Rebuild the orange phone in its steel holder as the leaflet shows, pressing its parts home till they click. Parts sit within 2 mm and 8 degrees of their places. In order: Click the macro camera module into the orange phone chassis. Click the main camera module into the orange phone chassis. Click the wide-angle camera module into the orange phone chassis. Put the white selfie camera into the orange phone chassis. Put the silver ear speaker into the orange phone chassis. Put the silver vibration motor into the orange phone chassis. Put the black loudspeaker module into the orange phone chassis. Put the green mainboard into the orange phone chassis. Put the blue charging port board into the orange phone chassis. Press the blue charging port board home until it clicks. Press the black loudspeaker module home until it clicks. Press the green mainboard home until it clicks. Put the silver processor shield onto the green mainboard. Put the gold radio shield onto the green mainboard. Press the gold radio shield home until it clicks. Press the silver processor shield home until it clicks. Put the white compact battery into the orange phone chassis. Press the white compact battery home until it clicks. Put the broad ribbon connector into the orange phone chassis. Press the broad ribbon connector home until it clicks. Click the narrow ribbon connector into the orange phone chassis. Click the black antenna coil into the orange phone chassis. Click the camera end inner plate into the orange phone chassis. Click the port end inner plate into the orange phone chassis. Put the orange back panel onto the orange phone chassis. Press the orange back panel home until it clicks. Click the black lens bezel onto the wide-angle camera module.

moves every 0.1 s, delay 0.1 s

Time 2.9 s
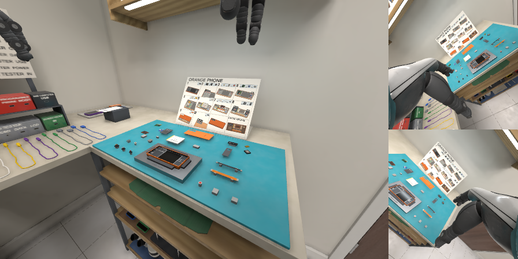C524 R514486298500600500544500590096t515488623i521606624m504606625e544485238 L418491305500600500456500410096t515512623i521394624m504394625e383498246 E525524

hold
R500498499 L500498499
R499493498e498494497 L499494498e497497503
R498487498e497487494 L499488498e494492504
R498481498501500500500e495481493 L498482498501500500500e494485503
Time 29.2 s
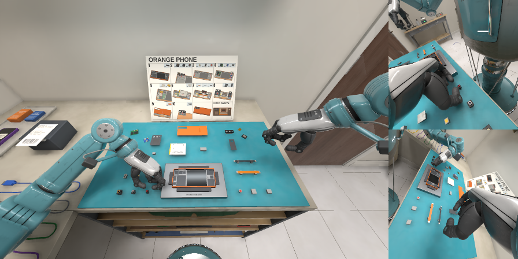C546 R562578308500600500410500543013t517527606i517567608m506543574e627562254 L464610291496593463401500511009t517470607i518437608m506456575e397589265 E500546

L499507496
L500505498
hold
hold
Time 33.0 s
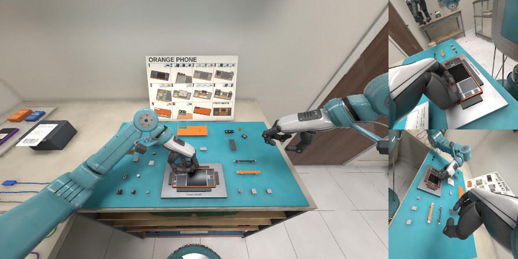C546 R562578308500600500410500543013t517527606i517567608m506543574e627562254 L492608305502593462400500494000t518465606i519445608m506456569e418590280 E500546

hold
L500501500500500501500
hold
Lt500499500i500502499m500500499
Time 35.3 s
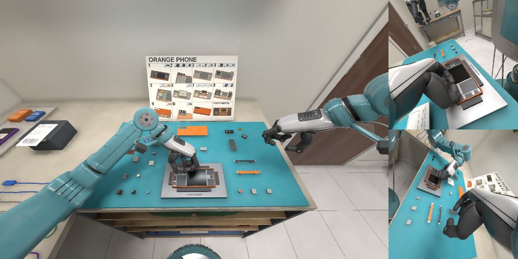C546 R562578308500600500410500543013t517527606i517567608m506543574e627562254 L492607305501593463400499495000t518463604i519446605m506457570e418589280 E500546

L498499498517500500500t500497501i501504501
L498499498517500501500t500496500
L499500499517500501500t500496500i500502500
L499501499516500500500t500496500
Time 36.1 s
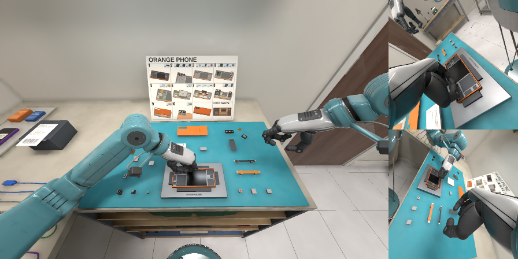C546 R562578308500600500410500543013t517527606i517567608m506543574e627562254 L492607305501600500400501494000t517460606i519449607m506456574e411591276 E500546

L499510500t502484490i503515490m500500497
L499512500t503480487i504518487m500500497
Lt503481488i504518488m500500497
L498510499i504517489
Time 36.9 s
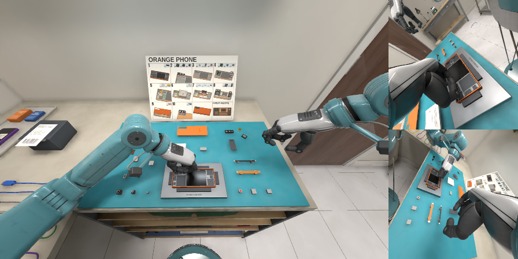C546 R562578308500600500410500543013t517527606i517567608m506543574e627562254 L491607305500600500400500495000t518459605i520448606m506457570e411591276 E500546

L500490500t500509503m500500502
Lt500504500m500500502
Li500499500
L500500500
L499499500t500503500i500498500
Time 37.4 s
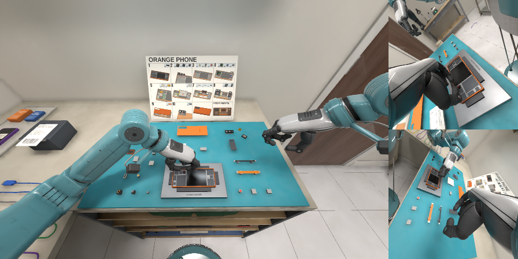C546 R562577308500600500410500543013t517527606i517567608m506543574e627562254 L491604305500600499400500495006t518468606i518437608m506457574e412589277 E500546

L495493498t500505501i500496500
L487487496500499500500t500504500
L473489492499498500500e480497489
L460496489498497500500
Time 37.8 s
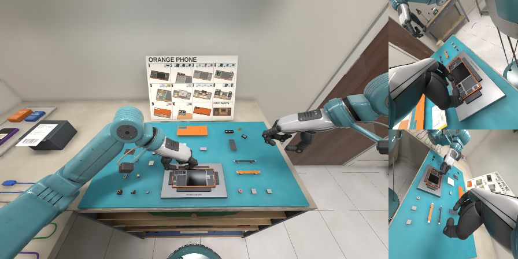C546 R562578308500600500410500543013t517527606i517567608m506543574e627562254 L487600304500600500400500494012t517472607i518434608m506457575e410588277 E500546

L453500486497497500500
L452501486497497500500
L453501486498498500500
L453500486498498500500
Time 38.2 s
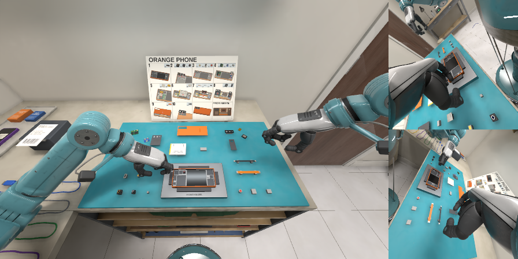C546 R562578308500600500410500543013t517527606i517567608m506543574e627562254 L466600298501600496401501489012t518472606i518433608m506457575e390585262 E500546

L453500486497497500500
L454502487497497501500e468478460
L459508489498498501500e475480462
L467515491498498500500
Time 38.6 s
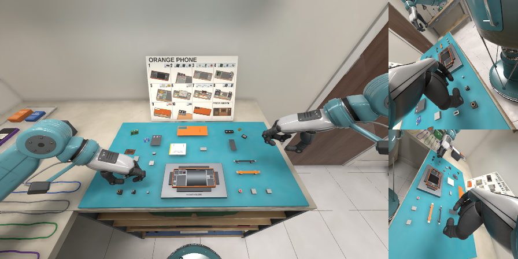C546 R562578308500600500410500543013t517527606i517567608m506543574e627562254 L448601293501600494401500485013t518472606i518433608m506457575e378578250 E500546

L479519494
L489519497499499501500
L495512499
hold
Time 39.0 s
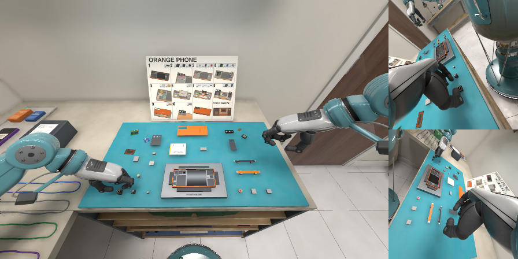C546 R562578308500600500410500543013t517527606i517567608m506543574e627562254 L440608290501600492401500483013t518473606i518433608m506457575e373573239 E500546

L500501499500500500500
hold
L500500500
hold
L500504500500499500500
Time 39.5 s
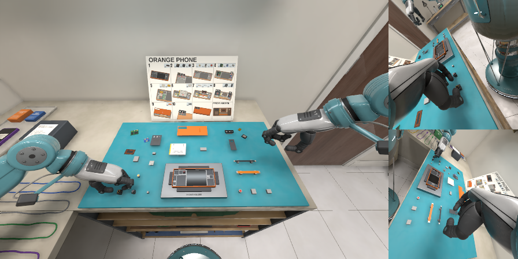C546 R562578308500600500410500543013t517527606i517567608m506543574e627562254 L440608290501600492401500483013t518473606i518433608m506457575e373573238 E500546

L500509500
L500510500
L500509500
hold
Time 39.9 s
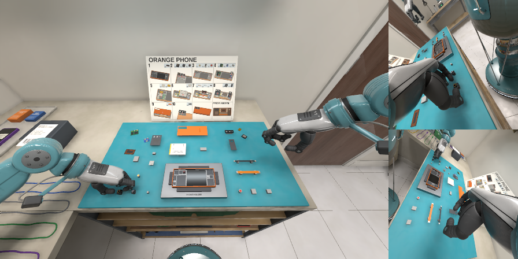C546 R562578308500600500410500543013t517527606i517567608m506543574e627562254 L440612290501600492402500483013t518473606i518433608m506457575e373574237 E500546

hold
L500500500
Lt500495500i500505500
hold
Li500505500
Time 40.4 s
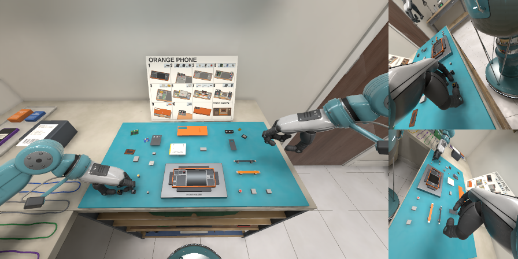C546 R562578308500600500410500543013t517527606i517567608m506543574e627562254 L440612290501600492402500483010t518471606i518435608m506457575e373574237 E500546

Li500505500
Lt500499500i501505500
Lt500499500i501505500
Lt500498500i501505500
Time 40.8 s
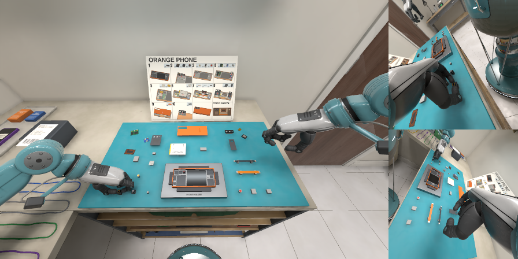C546 R562578308500600500410500543013t517527606i517567608m506543574e627562254 L440612290501600492402500483003t518467606i518441608m506457575e373574237 E500546

Lt500500499i500501499m500500499
Lt500498499i500502498m500500497
hold
Lt500497499i500504499m500500497
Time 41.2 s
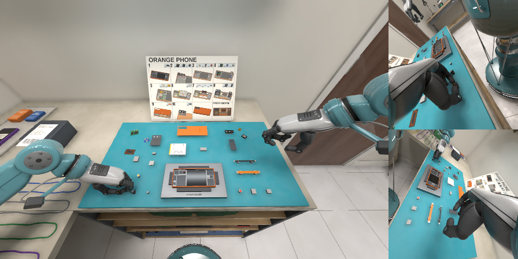C546 R562578308500600500410500543013t517527606i517567608m506543574e627562254 L440612290501600492402500483003t518467606i518442608m507457573e373574237 E500546

Lm500500497
Lm500500497
Li501504498m500500497
Lm500500497
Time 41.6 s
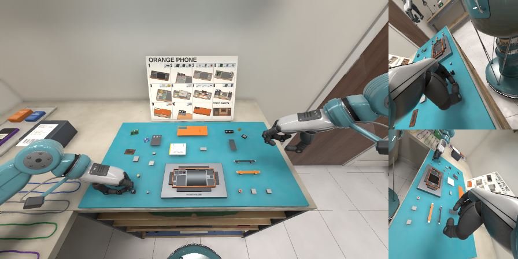C546 R562578308500600500410500543013t517527606i517567608m506543574e627562254 L440612290501600492402500483003t518467606i518442609m507457569e373574237 E500546

L500498500
L500494500
L501483501
L503470501
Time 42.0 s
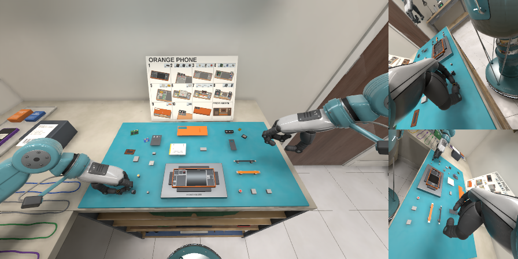C546 R562578308500600500410500543013t517527606i517567608m506543574e627562254 L440609290501600492402500483002t518467607i519442609m507457567e373573238 E500546

L514469505499502500500
L532480511
L546491516500503499500
L551496517
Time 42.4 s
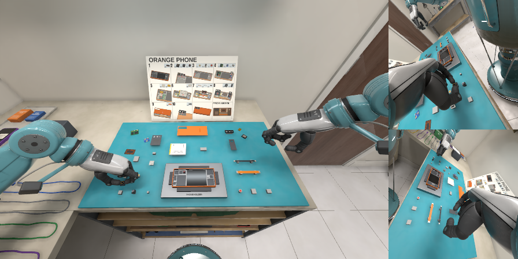C546 R562578308500600500410500543013t517527606i517567608m506543574e627562254 L449600293501600491401500485002t518467607i519442609m507457567e376575247 E500546

L552498517500503500500
L552500517500503500500
L551502517
L547506516501502499500
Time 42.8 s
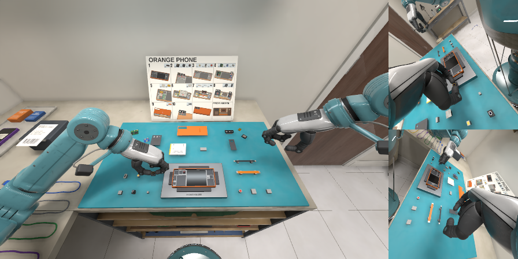C546 R562578308501600500410500543013t517527606i517567608m506543574e627562254 L471600300500600491401499489002t518467607i519442609m507457567e393584267 E500546

L537512512501502499500
L523518508
L511516504
L503509501
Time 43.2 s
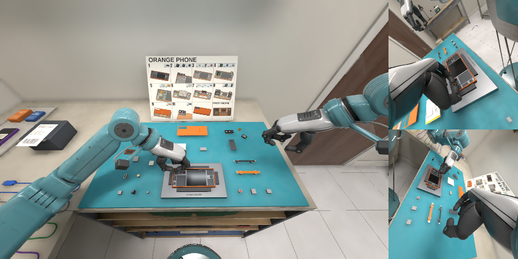C546 R562578308500600500410500543013t517527606i517567608m506543574e627562254 L485606305501600491400500491002t518467607i519442609m507457567e407589275 E500546

hold
L500501500500501500500
L500500500
L500500500500500500500
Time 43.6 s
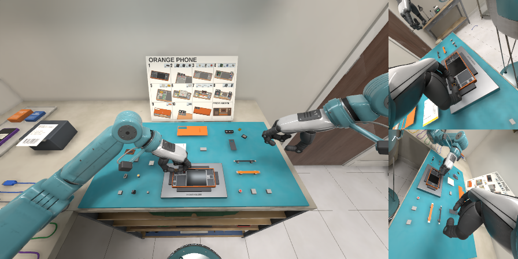C546 R562578308500600500410500543013t517527606i517567608m506543574e627562254 L485606305501600491400500492002t518467607i519442609m507457567e407589275 E500546

L500501500
L500504500
L500505500
hold
hold
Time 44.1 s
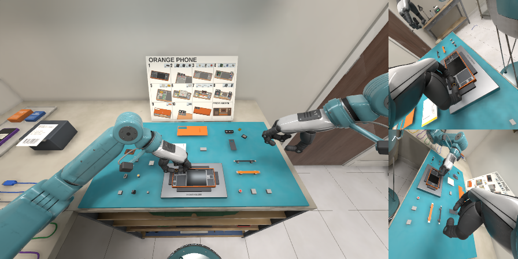C546 R562578308500600500410500543013t517527606i517567608m506543574e627562254 L485608305501600491400500492002t518467607i519442609m507457567e407589274 E500546

hold
Lt500499499i500502499
Lt501500500i500501500
Lt500501500i500499500
Lt500502500i500498500
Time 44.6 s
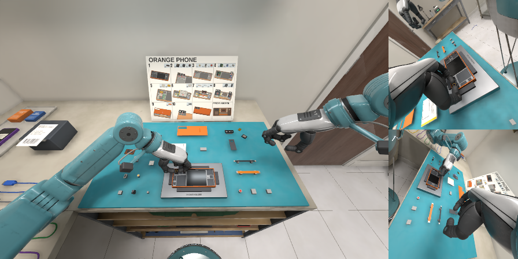C546 R562578308500600500410500543013t517527606i517567608m506543574e627562254 L485608305501600491400500492003t518467607i518442609m507457567e407589274 E500546

Lt500503500i500497500
Lt499503500i499494500m500500503
Lt499501500i499496499m500500505
hold
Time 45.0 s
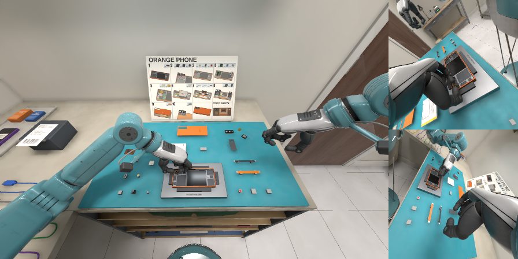C546 R562578308500600500410500543013t517527606i517567608m506543574e627562254 L485608305501600491400500492008t518470607i518438609m507457568e407589274 E500546

L500501500t500499500
Lm500500502
hold
hold
L500497500
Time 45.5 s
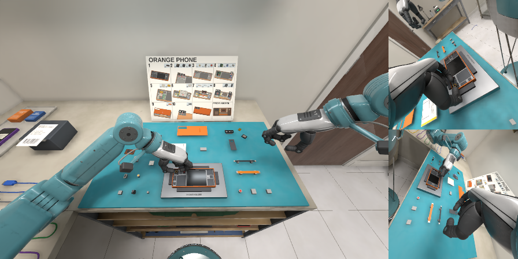C546 R562578308500600500410500543013t517527606i517567608m506543574e627562254 L485608305501600491400500492008t517469606i518437608m507457573e407589274 E500546

L500495500t500498500i500503500m500500502
L500495500501500500500t500495500i500505500
L500498499503500500500
L499500499504500500500i500505500
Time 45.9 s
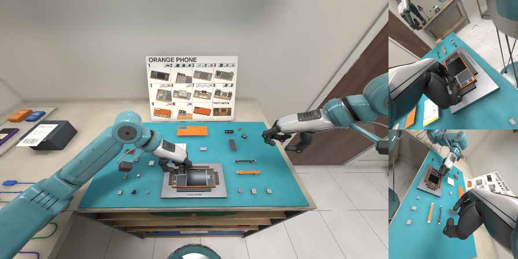C546 R562578308500600500410500543013t517527606i517567608m506543574e627562254 L485606305501600492400500492003t517467607i518440608m507457574e407589275 E500546

L499500499504500500500i500505500
L499500500504500500500t500499500i500505500
L500501500504500501500t500498500i501505500e500503497
L500503500t500498500i500505500e501504497
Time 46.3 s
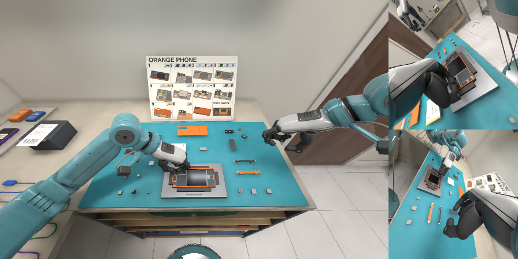C546 R562578308500600500410500543013t517527606i517567608m506543574e627562254 L485606305501600499400500492000t517464607i519445608m507457574e406589274 E500546

L500504499t500497500i500503500
L500506500t500496500
L499508500t500496500i500501500
L499510500t500496500
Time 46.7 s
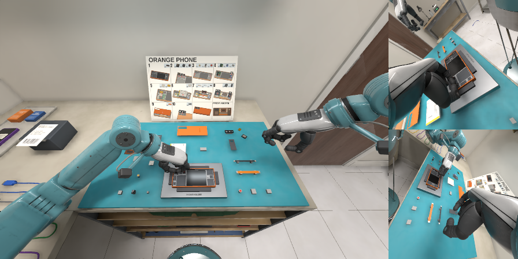C546 R562578308500600500410500543013t517527606i517567608m506543574e627562254 L485607305500600500400500492000t517461606i519448607m507457574e406590273 E500546

L499511500
L499511500t501498499i501503499m499500499
L499509500t501494497i501506497
L499503500t501498498i500502498
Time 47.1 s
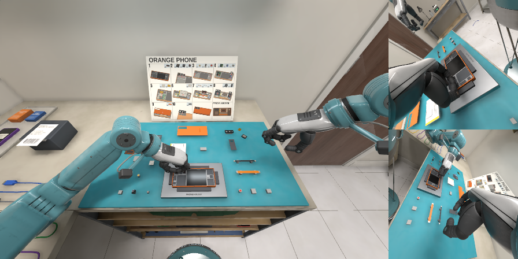C546 R562578309500600500410500543013t517527606i517567608m506543574e627562254 L485608306501600501400501492000t517460605i520448606m506457574e406590273 E500546

L498496499t500504501i499495501
L499489499t500509502i498489502m500500501
L500485500
L501490500t500506501i499493501
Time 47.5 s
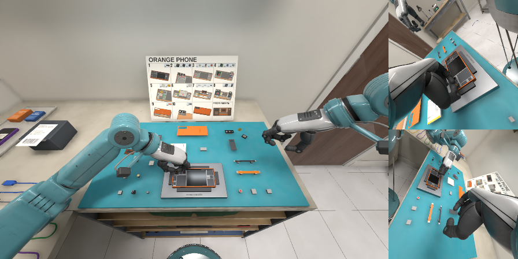C546 R562578308500600500410500543013t517527606i517567608m506543574e627562254 L485605305500600500400500492000t517465606i518442607m506457574e406589273 E500546

L500496500
hold
hold
L492496497499500500500t500502500i500498500
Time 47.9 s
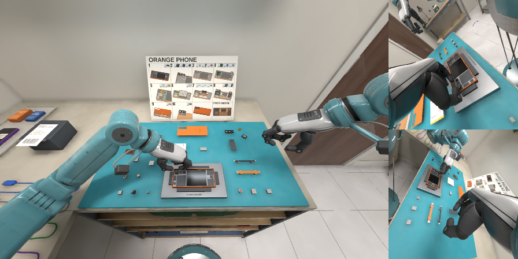C546 R562578308500600500410500543013t517527606i517567608m506543574e627562254 L485603305500600500400500492006t518468607i518438608m506457574e406588275 E500546

L482493492498501499500
L469495486498503499500t500501500i500499500
L459499482497503500500
L455500480497503500500
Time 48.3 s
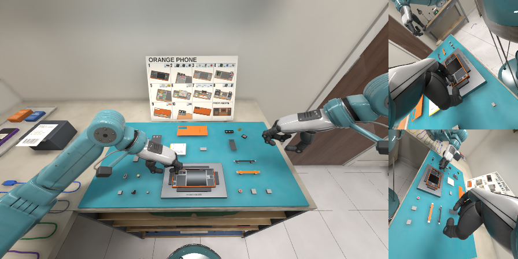C546 R562578308500600500410500543013t517527606i517567608m506543574e627562254 L473601300501600497400501494008t517470606i518436608m506457574e396586268 E500546

L455501480497503500500
L458505481497504500500
L463511484496503500500
L475516489497502500500
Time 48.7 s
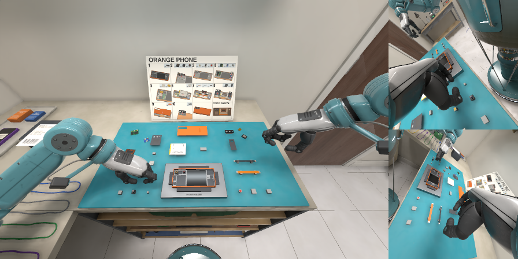C546 R562578308500600500410500543013t517527606i517567608m506543574e627562254 L457603293501600494400501499008t517470606i518436608m506457574e384581257 E500546

L486518495e494500484
L495512498499501501500
hold
L500501500
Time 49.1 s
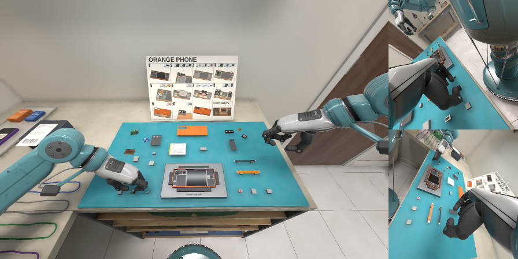C546 R562578308500600500410500543013t517527606i517567608m506543574e627562254 L452608290501600491400501500008t517470606i518436608m506457574e379579249 E500546

hold
L500501500
L500504500500499500500
L500508500
L500510500500499500500
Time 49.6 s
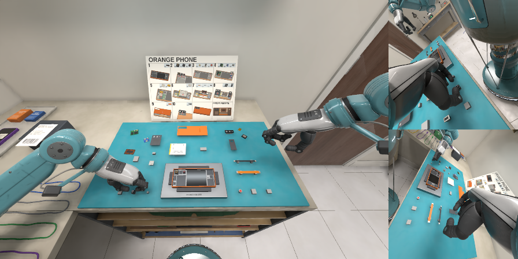C546 R562578308500600500410500543013t517527606i517567608m506543574e627562254 L452609290500600491400500500008t517470606i518436608m506457574e379579249 E500546

L500508500
L500505500
hold
hold
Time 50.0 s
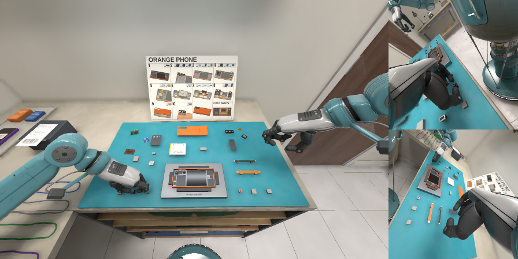C546 R562578308500600500410500543013t517527606i517567608m506543574e627562254 L452612290501600491400500499008t517470606i518436608m506457574e379580248 E500546

Lt500497500i500503500
Lt500495500i500505500
Li500505500
Li501505500
Li501505500
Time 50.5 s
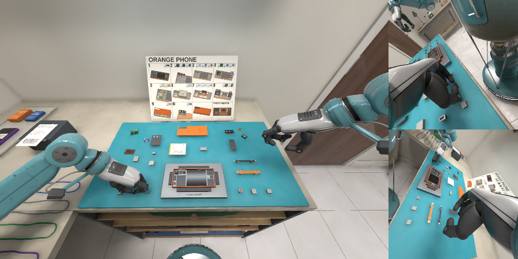C546 R562578308500600500410500543013t517527606i517567608m506543574e627562254 L452612290501600491400500499002t518465607i518440608m506457574e379580248 E500546

Lt500499500i501505500
Lt500502499i500501499
Lt500500498i500502498m500500498
Lm500500497
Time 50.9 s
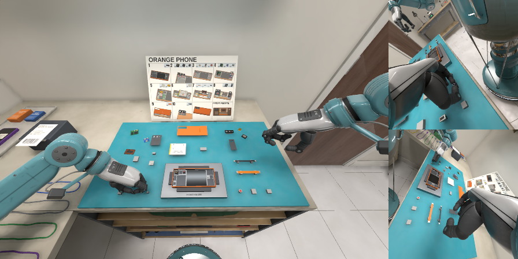C546 R562578308500600500410500543013t517527606i517567608m506543574e627562254 L452612290500600491400500499001t517466606i519444608m506457574e379580248 E500546

Lt500498499i500503499m500500497
Lm500500497
Lm500500497
Lm500500497
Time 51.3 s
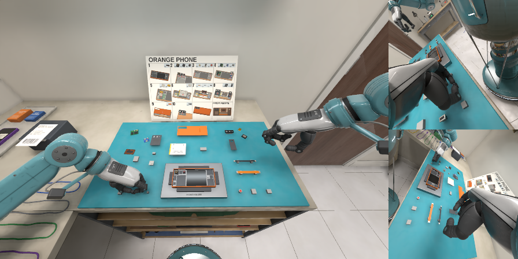C546 R562578308500600500410500543013t517527606i517567608m506543574e627562254 L452612290501600491400500499000t517466606i519444608m506457571e379580248 E500546

L500500500m500500497
L500496500
L500491500
L500481500m500499499
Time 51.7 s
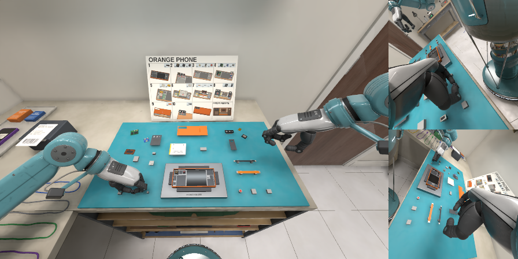C546 R562578308500600500410500543013t517527606i517567608m506543574e627562254 L452611290500600491400500499000t517466606i519444608m506457567e379580248 E500546

L503473501
L516474506500499500500
L530480512
L540489517
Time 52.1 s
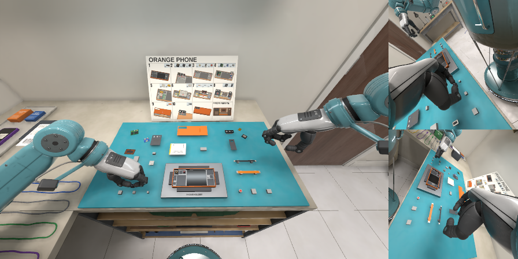C546 R562577308500600500410500543013t517527606i517567608m506543574e627562254 L456601292501600491400500498001t517466606i519444608m506456567e381579253 E500546

L545496518500499500500
L546500518
L545501518
L542504517
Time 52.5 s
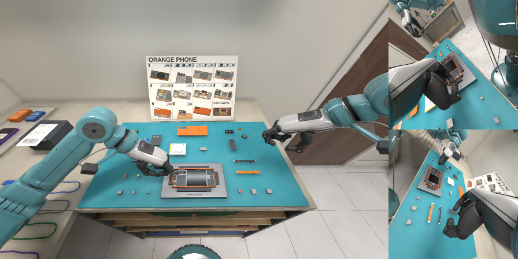C546 R562578308500600500410500543013t517527606i517567608m506543574e627562254 L475599299500600491400500497001t517466606i519444608m506456567e396584270 E500546

L538508515500499500500
L526514510
L514517506
L505512502
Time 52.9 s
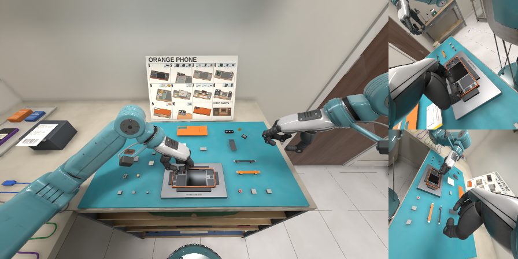C546 R562578308500600500410500543013t517527606i517567608m506543574e627562254 L488605305500600490400499497001t517466606i519444608m506456567e410588278 E500546

hold
hold
hold
L499503501
L499505501
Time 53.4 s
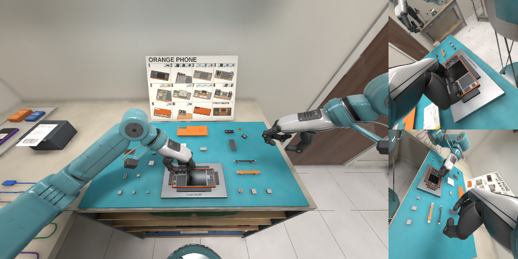C546 R562578308500600500410500543013t517527606i517567608m506543574e627562254 L489606305500600491400500496001t517466606i519444608m506456567e410588278 E500546

L500504501
hold
hold
hold
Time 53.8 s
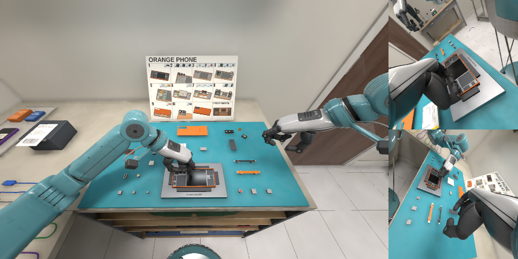C546 R562578308500600500410500543013t517527606i517567608m506543574e627562254 L489607305500600491400500496001t517466606i519444608m506456567e410588277 E500546

Lt500499500i500502499
Lt500501500i500501500
Li500499500
Lt500502500i500498500
Lt500503500i499495500m500500501
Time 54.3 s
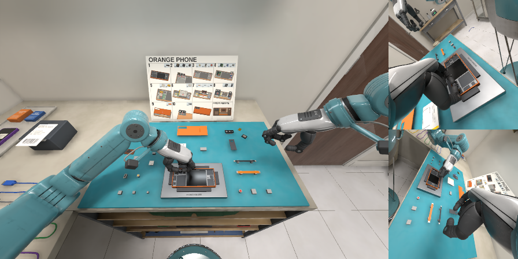C546 R562578308500600500410500543013t517527606i517567608m506543574e627562254 L489607305500600491400500496002t517467606i519444608m506456567e410588277 E500546

Lt500502500i499495500m500501503
Lt500501500m500501505
Lt500499500m500500505
Lm500500504
